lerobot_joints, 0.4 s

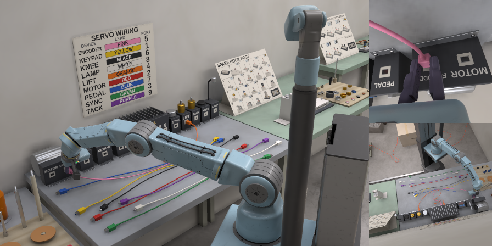R joints 1 73 -10 36 -17 51 14, 859 -88 854, 43 -22 -87, 45 89 0, 16. Torso joints 501. Base. Camera -150 1066 1705, 36 -84 -41, -93 -38 -3
{"j1.pos": 0.8, "j2.pos": 73.4, "j3.pos": -10.3, "j4.pos": 36.5, "j5.pos": -16.7, "j6.pos": 51.3, "j7.pos": 13.6, "grip.pos": 22, "t1.pos": 501.4, "forward.pos": 0.0, "left.pos": 0.0, "turn_left.pos": 0.0}

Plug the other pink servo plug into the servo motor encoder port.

{"j1.pos": 2.3, "j2.pos": 80.5, "j3.pos": -11.0, "j4.pos": 20.8, "j5.pos": -18.3, "j6.pos": 60.0, "j7.pos": 10.3, "grip.pos": 0, "t1.pos": 501.4, "forward.pos": -0.1, "left.pos": -0.2, "turn_left.pos": 0.0}
